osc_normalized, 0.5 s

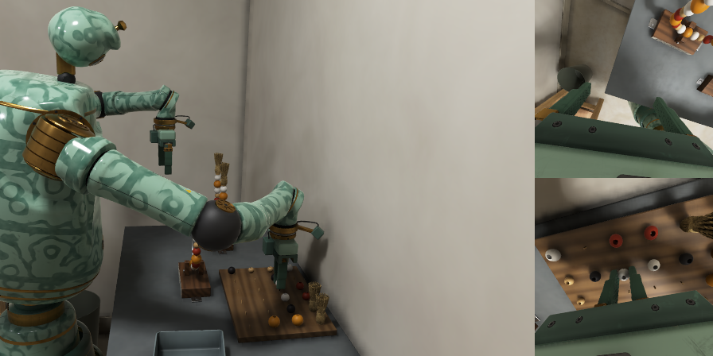R 559 -181 41, 0 0 -100, -12 -99 0, 19. L 360 332 214, 0 -1 -100, 1 -100 1, 110. Base. Camera 123 -1173 583, 35 90 -25, 94 -35 6

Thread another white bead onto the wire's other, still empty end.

[-0.290, 0.300, 0.549, 0.000, 0.000, 0.000, 1.00, 0.000, 0.000, 0.000, 0.000, 0.000, 0.000, -1.00, 0.000, 0.000, 0.000]
